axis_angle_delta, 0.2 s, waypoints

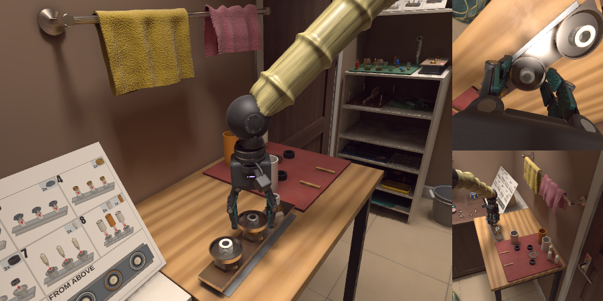R 701 81 909, -1 0 -100, 87 49 0, 66. Camera 444 556 1315, 50 -76 -41, -85 -53 -6

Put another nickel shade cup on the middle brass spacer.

position: -0.1 0.0 -0.4; rotation: -0.14 -0.99 0.06 0.1; gripper: 5.5
